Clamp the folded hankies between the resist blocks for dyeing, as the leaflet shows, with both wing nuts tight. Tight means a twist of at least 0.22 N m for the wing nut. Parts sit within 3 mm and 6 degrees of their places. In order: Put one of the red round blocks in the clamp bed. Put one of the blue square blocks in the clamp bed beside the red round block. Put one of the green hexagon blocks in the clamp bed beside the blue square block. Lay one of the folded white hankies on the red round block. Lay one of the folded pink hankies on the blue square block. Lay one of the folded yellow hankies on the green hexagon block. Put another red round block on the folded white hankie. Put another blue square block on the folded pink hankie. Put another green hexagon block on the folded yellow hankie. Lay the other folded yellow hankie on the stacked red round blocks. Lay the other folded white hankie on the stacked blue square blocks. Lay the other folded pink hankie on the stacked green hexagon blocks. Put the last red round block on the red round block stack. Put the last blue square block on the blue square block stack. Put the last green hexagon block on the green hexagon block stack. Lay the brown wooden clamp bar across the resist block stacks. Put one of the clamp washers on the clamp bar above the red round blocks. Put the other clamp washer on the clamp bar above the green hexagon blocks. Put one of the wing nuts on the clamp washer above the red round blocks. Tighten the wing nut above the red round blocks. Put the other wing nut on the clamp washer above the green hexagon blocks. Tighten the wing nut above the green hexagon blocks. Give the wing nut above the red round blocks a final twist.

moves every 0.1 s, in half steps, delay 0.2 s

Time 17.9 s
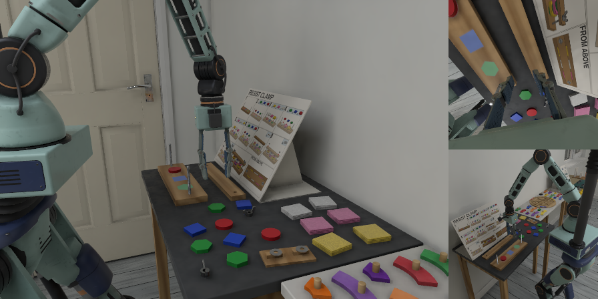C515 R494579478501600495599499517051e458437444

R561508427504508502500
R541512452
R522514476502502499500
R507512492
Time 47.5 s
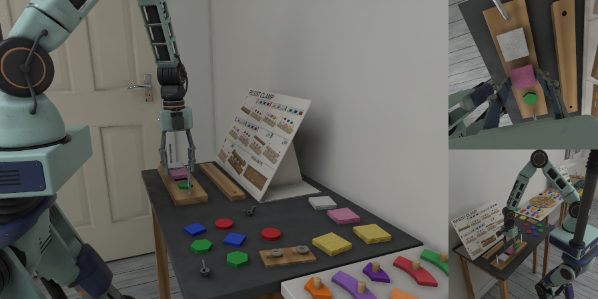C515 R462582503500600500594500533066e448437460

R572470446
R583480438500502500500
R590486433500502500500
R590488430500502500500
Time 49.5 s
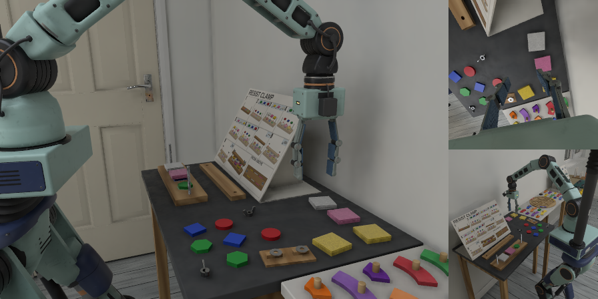C515 R553565437499600501597501525071e477453415

R585518437
R578542444500502497500
R553570463500502497500
R528580481
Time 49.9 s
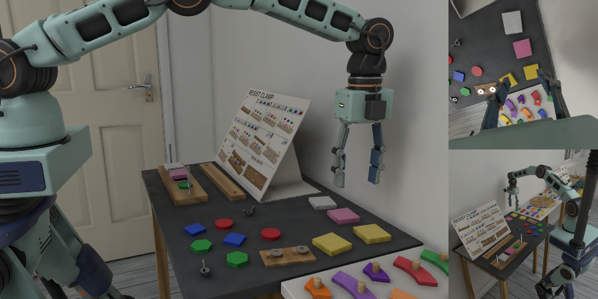C515 R571566423499600501597501523071e486471412

R511566494499502498500
R504542499
R503520500
hold
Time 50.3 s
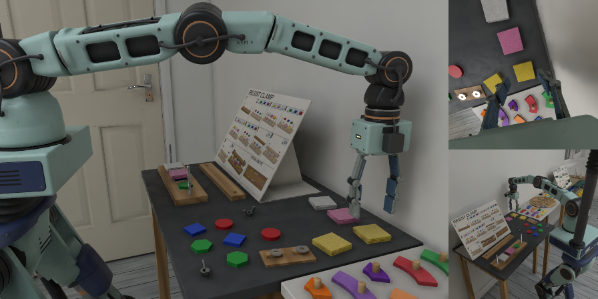C515 R577581419499600501598501521071e492490413

hold
hold
R501508502
R501520502
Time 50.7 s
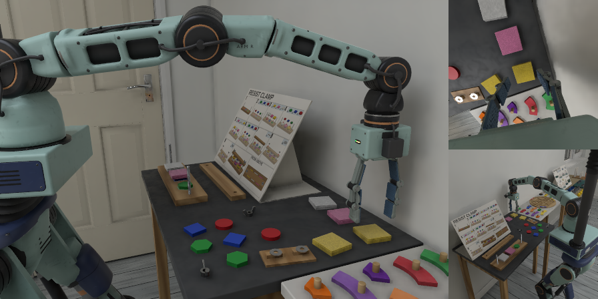C515 R577582419499600501598500521071e492492413

R501534502502500499500
R503540500
R502530499
R500518500
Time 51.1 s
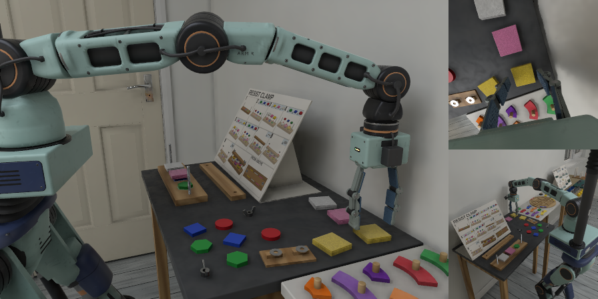C515 R577587419500600501598500521071e492494413

R500508500
hold
R500502500
R500500500500500500479
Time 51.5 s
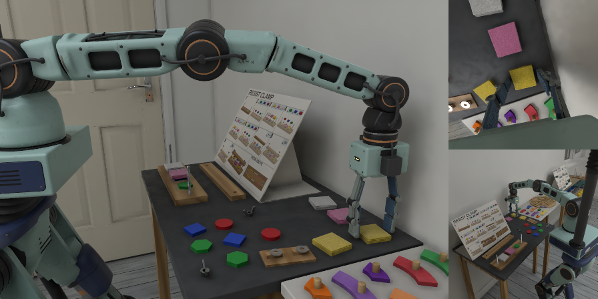C515 R577591419500600502598500521071e493498413

hold
hold
hold
hold
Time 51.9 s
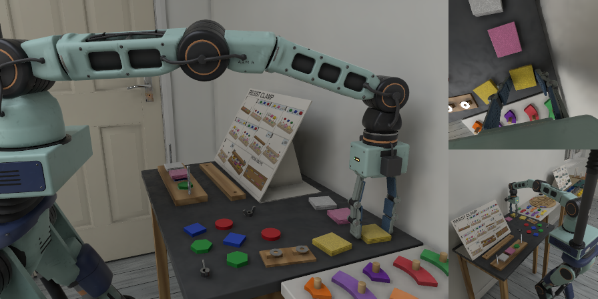C515 R577591419500600502598500521057e493498413

hold
R500498500500500500493
R500490500500500500504
R498476501
R484460509500498500500
R464450522
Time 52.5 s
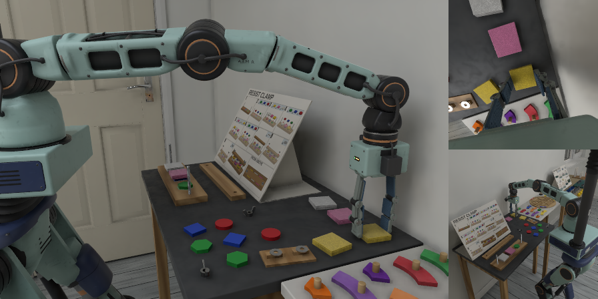C515 R577590419500600502598500521055e493497413

R440454537500498500500
R420466547
R411474554500498503500
R409476555500496503500
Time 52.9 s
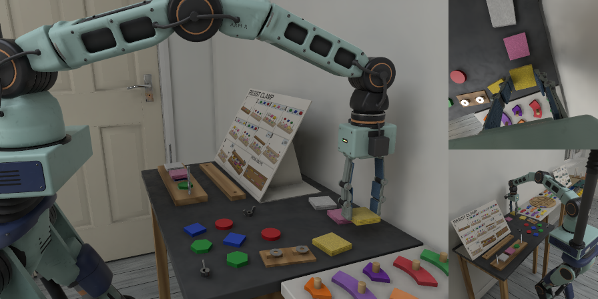C515 R570581424501600501597499522055e489478412

R409478555
R409480555502498503500
R412480556502496503500
R412480556500496503500
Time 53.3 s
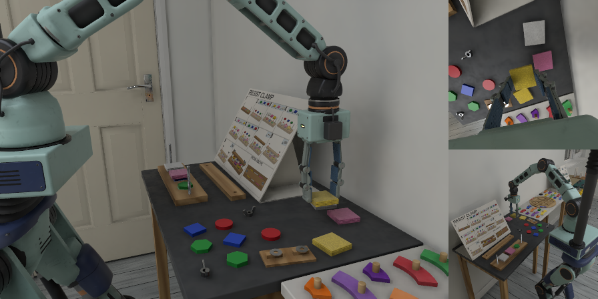C515 R551576435501600501597499524055e480456414

R410478557
R410476557500498503500
R413478554
R413480554501496502500
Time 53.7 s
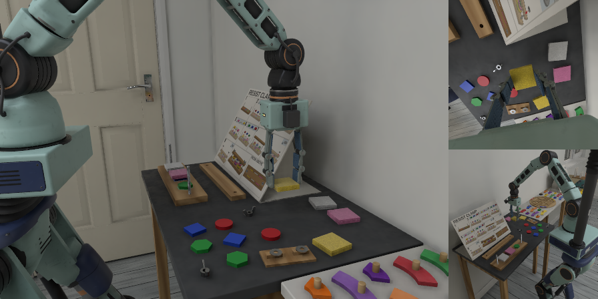C515 R531571447501600501597499526055e470443419

R413478554
R413478554
R412478556500498503500
R412478556500496503500
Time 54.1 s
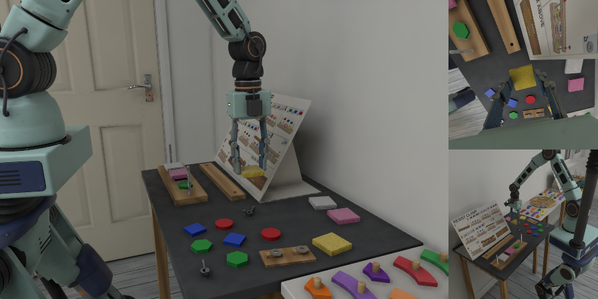C515 R512566459501600501596499528055e459433425

R411478554
R413480554501498502500
R412484556501496502500
R413494554
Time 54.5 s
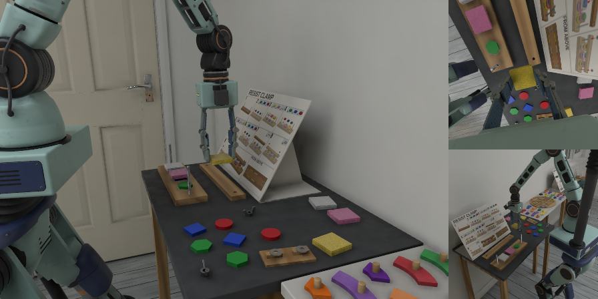C515 R493561470500600501596500530055e448426430

R421524548
R435554541500498503500
R463574525501496502500
R484578512
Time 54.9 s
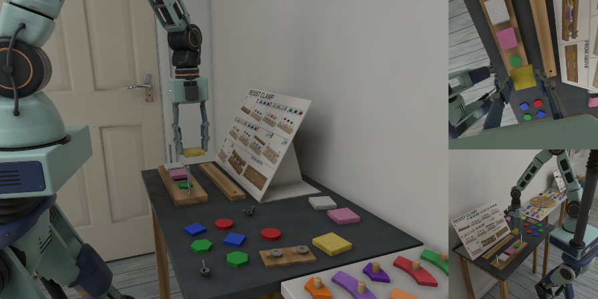C515 R474561482500600501595500531055e441423436

R495560504
R500536500
R499514498
R500504500
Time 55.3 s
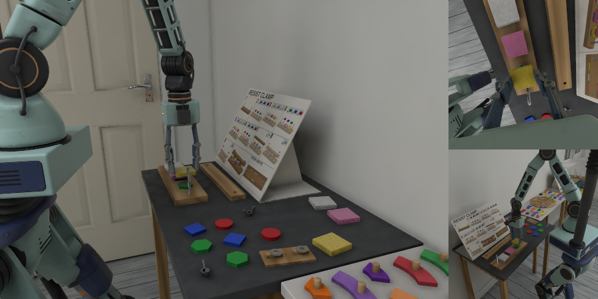C515 R469576485499600501594501533055e448430445

hold
R500500500
hold
R500508500499498498500
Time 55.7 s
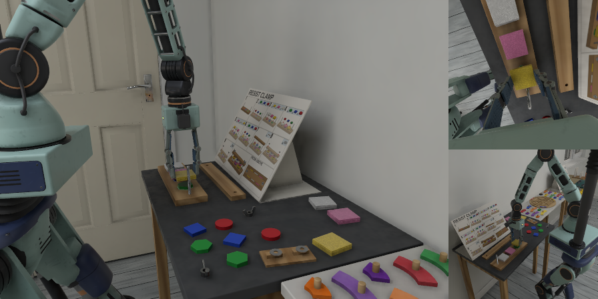C515 R469578485500600501595500533055e449431446

R500518500
R500524500497500500500
R500524500
R498516501
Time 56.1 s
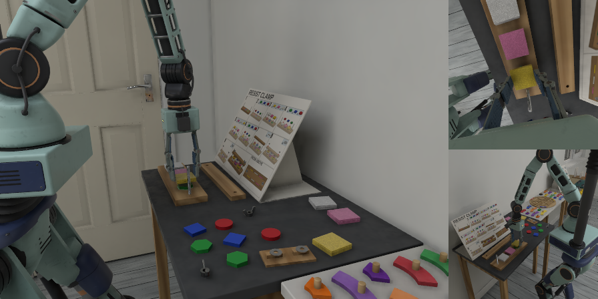C515 R469581485500600500594500534055e450432448

R500506500500500500515
R500502500500500500510
hold
hold
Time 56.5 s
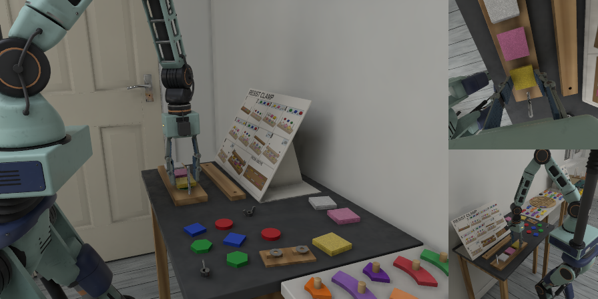C515 R468584485500600500594500533059e451434451

R500498500
R500488500
R500474497500500500486
R506452488
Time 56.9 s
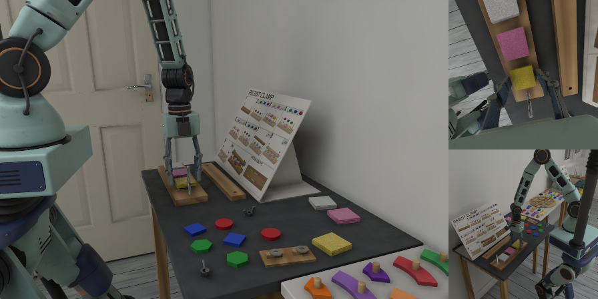C515 R469583485500600500594500533066e451434451

R514440475
R529454449
R542478422
R549500409
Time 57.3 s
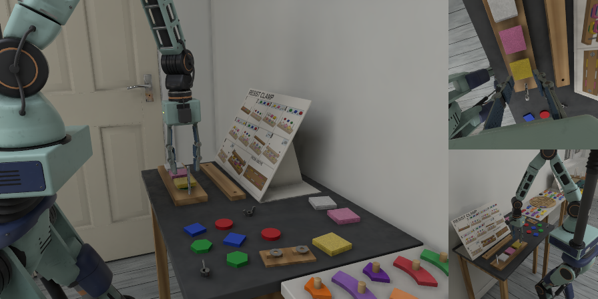C515 R471573481500600500594500534052e447429443

R552512406
R551518407
R550518410
R549518409
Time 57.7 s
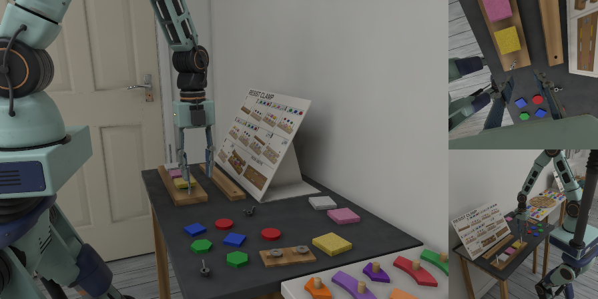C515 R482573462500600500594500534052e449427431

R548520410500500500500
R545522417
R539522431
R525520454
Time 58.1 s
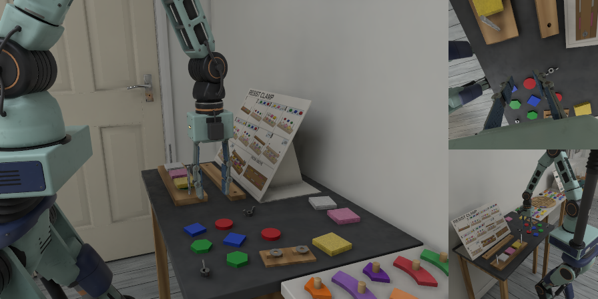C515 R492578442499600501594500533052e456430420

R512518476
R506510491
hold
hold
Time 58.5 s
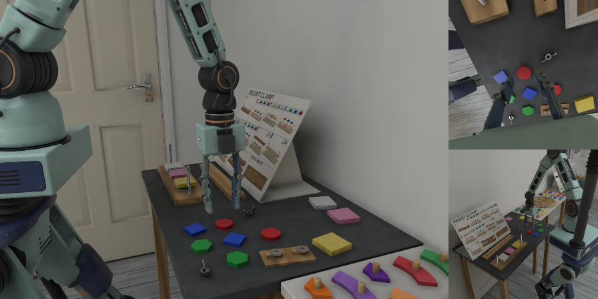C515 R497582434499600501594500533052e460434413

hold
R500510500
R501520502
R501532502
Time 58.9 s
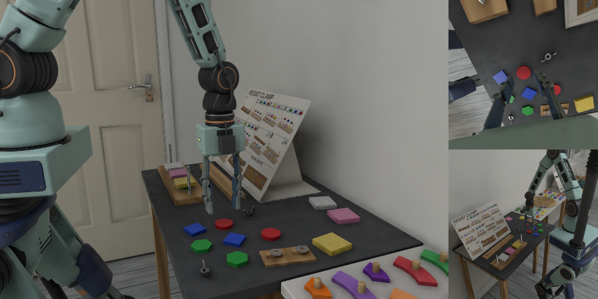C515 R497582434500600500594500533052e461434414

R501538502
R498530501
R500518500
R500508500
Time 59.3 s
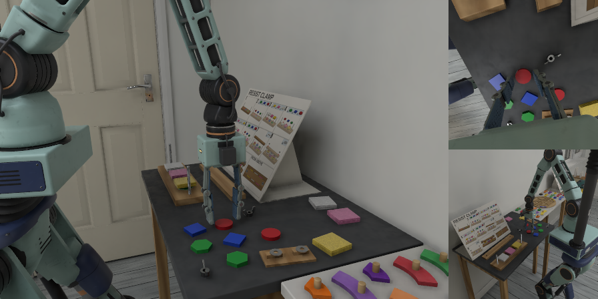C515 R497589434499600500594500533052e465438415

R500504500
R500502500
hold
hold
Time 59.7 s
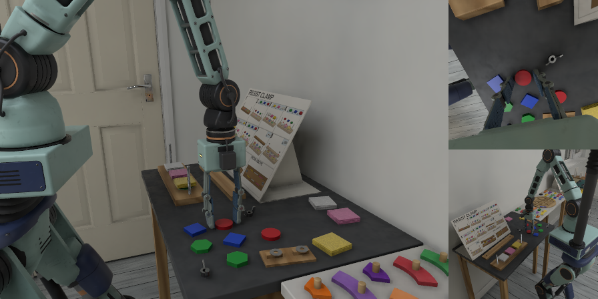C515 R497591434500600500594500533052e467440416

R500500500500500500484
hold
hold
hold
hold
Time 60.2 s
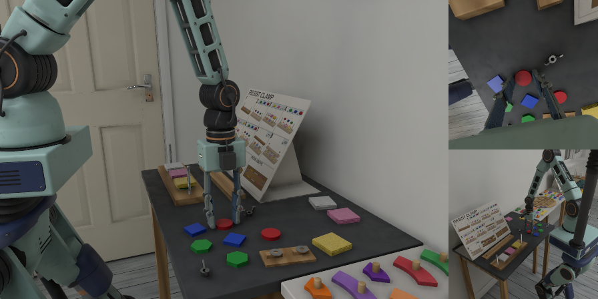C515 R497591434500600500594500533042e467440416

R500500500500500500493
R500494500500500500504
R500482500
R500462500
R498438501
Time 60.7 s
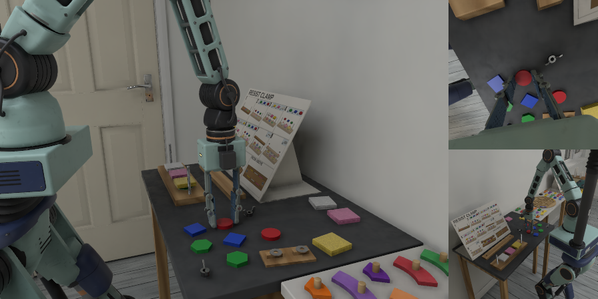C515 R497590434500600500594500533041e467440416

R494418509
R490406520
R483412538
R471426559
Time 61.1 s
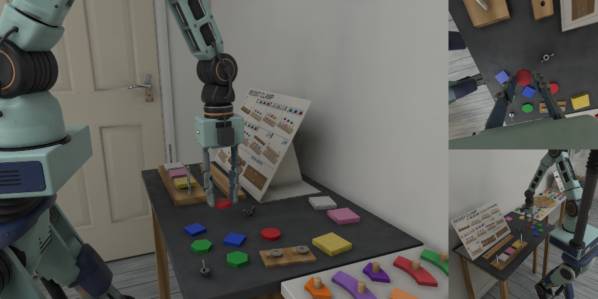C515 R497575435500600500594500533041e457432414

R464450579
R458478591
R456494598
R456500598
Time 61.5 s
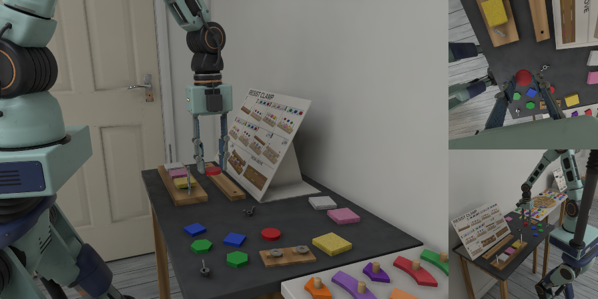C515 R490561449500600500594500533041e444423417

R456500595
R454502596
R454500596
R456500598
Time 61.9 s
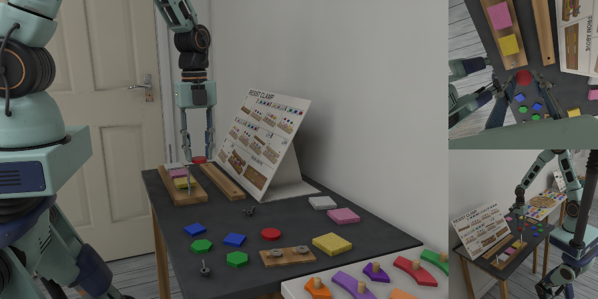C515 R480561470500600500594500533041e443423427

R456500598
R454500596
R454500596
R454500596
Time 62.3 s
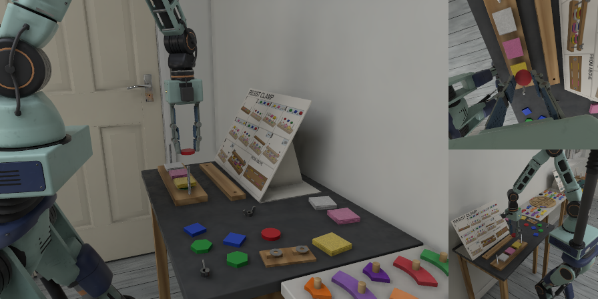C515 R470561491500600499594501533041e443425438

R456508595
R456520592502500499500
R466536578
R477556552
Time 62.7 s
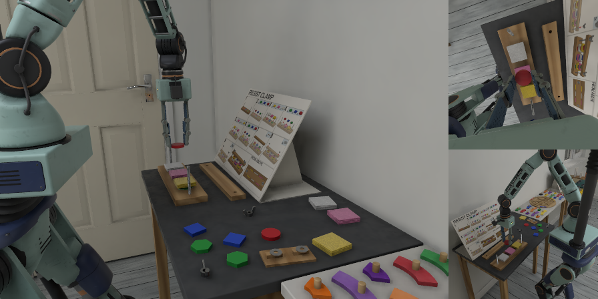C515 R460563511500600499594501533041e444429450

R487560530
R496544511
R498522501
R500510497
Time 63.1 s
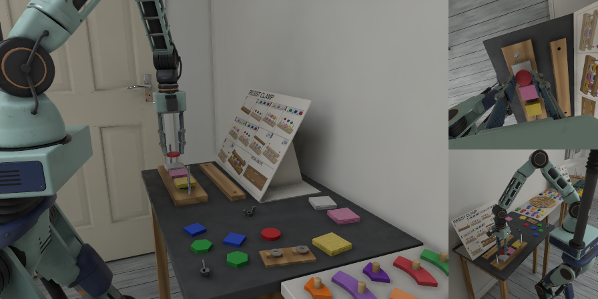C515 R455574522500600499594500533041e446438463

hold
hold
hold
R500508500
R500518500
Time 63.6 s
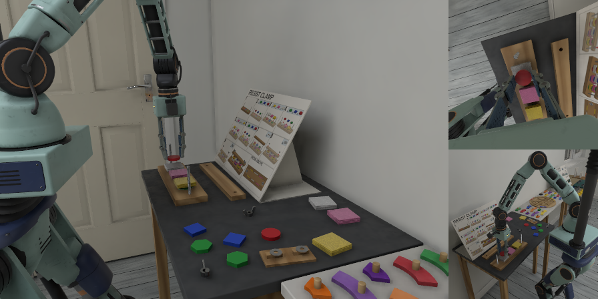C515 R455576521500600500594500533041e446439464

R500522500500502500500
R498522501
R498514501
R500506500500500500515
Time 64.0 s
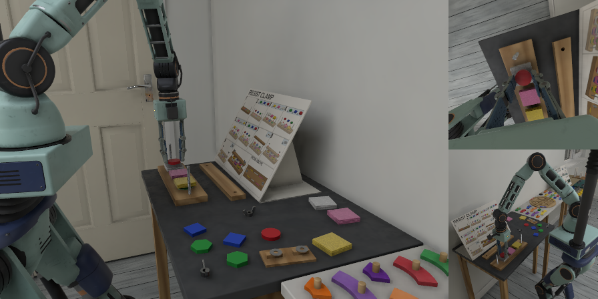C515 R455579521500600500595500532041e447441466

R500502500500500500510
hold
hold
R500498500
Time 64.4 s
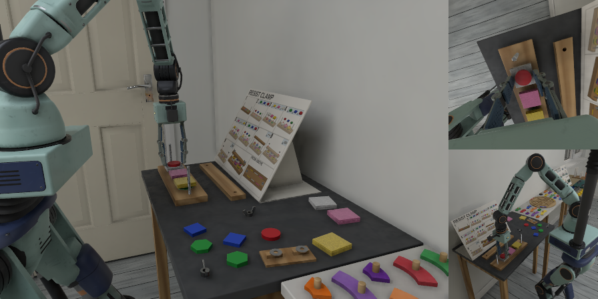C515 R455581521500600500595500533051e448442467

R500486500
R501474494
R507462470500498500500
R515456444500494500500
R524460418500492500500
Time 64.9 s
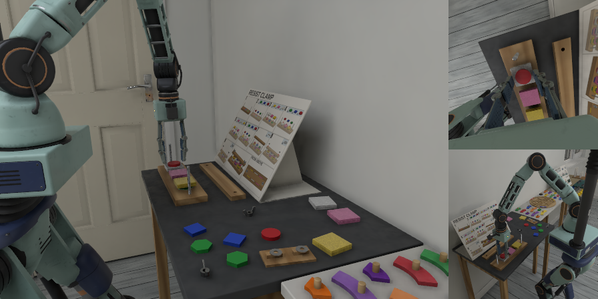C515 R455578521500600500595500532051e447440465

R524470402498492501500
R527476395498492501500
R528478394498492501500
R528478394498490501500
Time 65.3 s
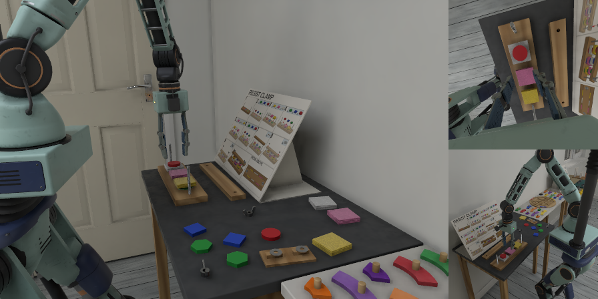C515 R460570505500600500593500537051e445431451

R527478393498490501500
R527478395498492501500
R528478394498492501500
R528478394498492501500
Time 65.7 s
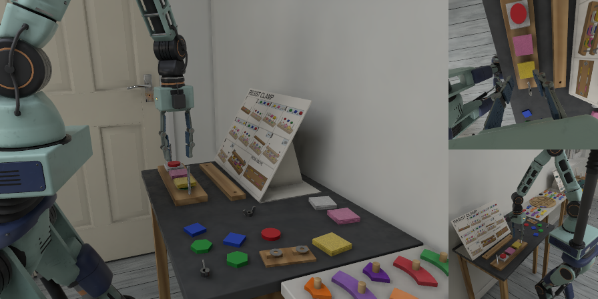C515 R466565482500600501590500544051e442424435

R527478393498492501500
R526478394497492500500
R527480393497490500500
R527492395498490501500
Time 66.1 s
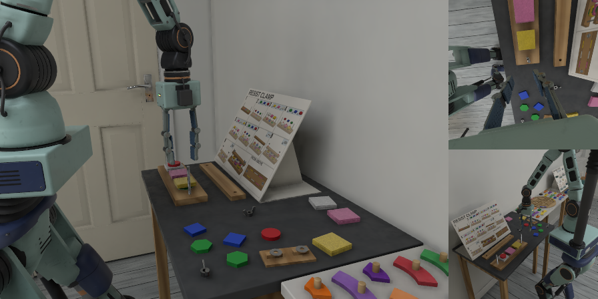C515 R472560459500600501587500549051e435419422

R526510398498492501500
R522546419497492500500
R515578444497490500500
R510592470497492500500
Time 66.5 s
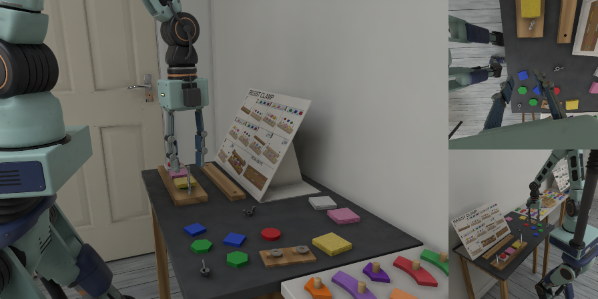C515 R479558436499600501584500555051e431418413

R506590488499492498500
R502566499
R500542503499496498500
R500518503
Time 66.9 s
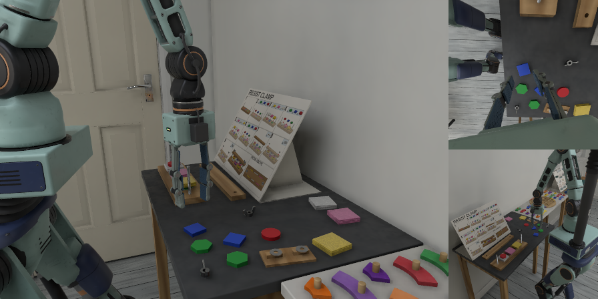C515 R481576428499600501580501560051e449426409

hold
hold
hold
hold
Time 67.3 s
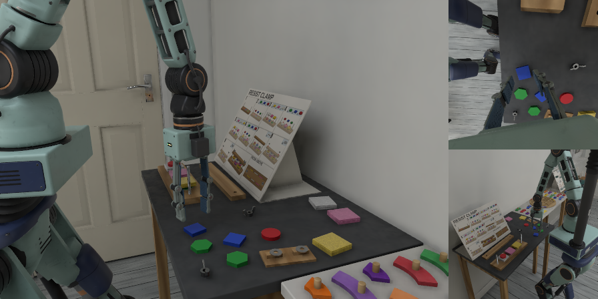C515 R481582428499600500579500561051e454430412

R501510502
R501520502
R501532502
R500538500
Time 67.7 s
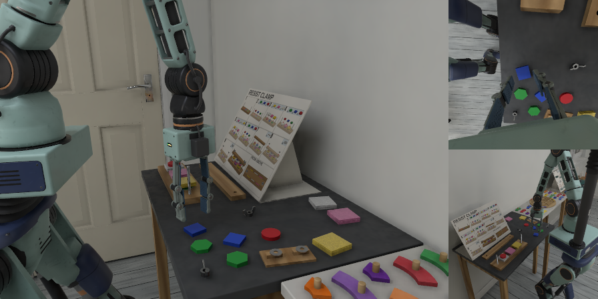C515 R481583428500600500579500561051e455430412

R500530500
R500516500
R500508500
hold
